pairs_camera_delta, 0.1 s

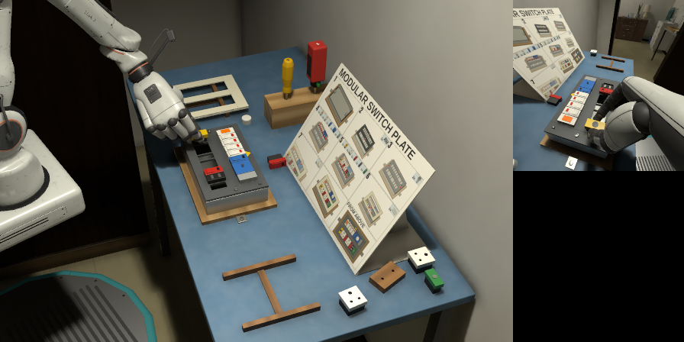R -153 -96 1692, 47 55 69, 30 64 -71, 6, tips 22 47 176, 22 83 178, 10 64 89, -15 61 79, -31 59 72. Base. Camera 1155, -1 -74 -67

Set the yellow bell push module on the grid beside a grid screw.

position x=+0 y=-2 z=+0 rotation rx=+0.0 ry=-0.1 rz=+0.1 grip=-6 thumb thumb_x=+1 thumb_y=+17 thumb_z=-5 index index_x=+3 index_y=-17 index_z=-5 middle middle_x=+0 middle_y=+0 middle_z=+0 ring ring_x=+0 ring_y=+0 ring_z=+0 little little_x=+1 little_y=+0 little_z=+1 | base forward=+0 left=+0 turn_left=+0.0
